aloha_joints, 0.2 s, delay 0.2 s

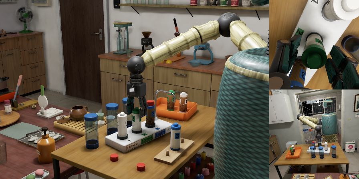R joints 114 26 60 103 108 68 -41, 724 -22 1036, 0 0 -100, 95 30 0, 62. Torso joints 711. Base. Camera -454 936 1616, 74 -60 -29, -63 -78 -1
[1.993, 0.454, 1.040, 1.791, 1.889, 1.183, -0.707, 0.55, 0.711, 0.000, 0.000, 0.000]

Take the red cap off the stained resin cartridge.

[2.006, 0.459, 1.052, 1.789, 1.912, 1.202, -0.718, 0.55, 0.711, 0.000, 0.000, 0.000]
